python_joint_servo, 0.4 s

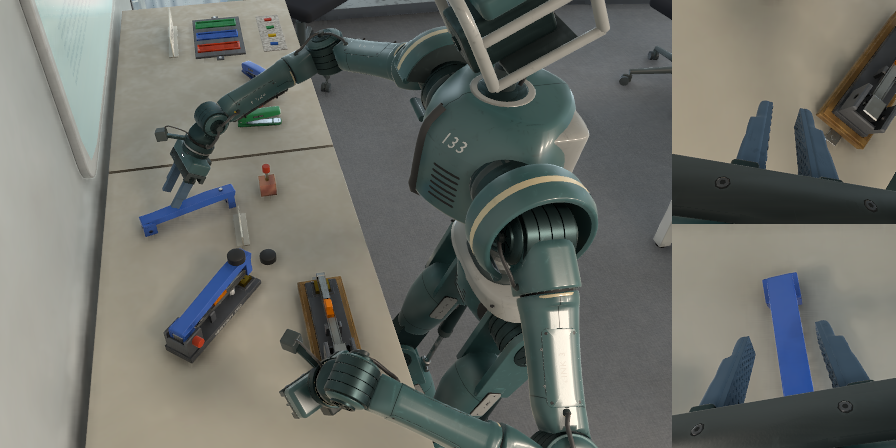R joints 67 56 -85 76 -102 38 5, 614 -356 886, 55 17 -82, 30 -96 0, 55. L joints 3 55 -3 122 -101 76 -31, 402 246 959, 29 -54 -79, -87 -49 1, 21. Torso joints 445. Base. Camera 449 821 1860, -13 -71 -69, -98 18 0
right.servo_j([1.165, 0.974, -1.480, 1.320, -1.784, 0.667, 0.091])
right.gripper.move(0.055)
left.servo_j([0.054, 0.954, -0.057, 2.123, -1.761, 1.326, -0.547])
left.gripper.move(0.021)
torso.move(0.445)
base.move(0.000, 0.000, 0.000)

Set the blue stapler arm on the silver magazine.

right.servo_j([1.158, 0.972, -1.482, 1.317, -1.791, 0.659, 0.098])
left.servo_j([0.048, 0.956, -0.053, 2.122, -1.764, 1.322, -0.552])
